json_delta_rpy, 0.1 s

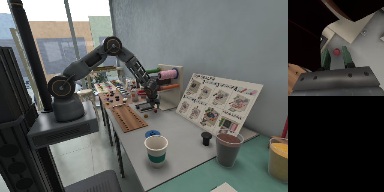R 609 58 58, 36 35 -86, 70 -72 1, 35. Base. Camera 151 -766 452, 39 87 -32, 90 -43 -7

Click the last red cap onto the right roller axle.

{"arm": {"position": {"x": 0.9, "y": 1.3, "z": -5.6}}}
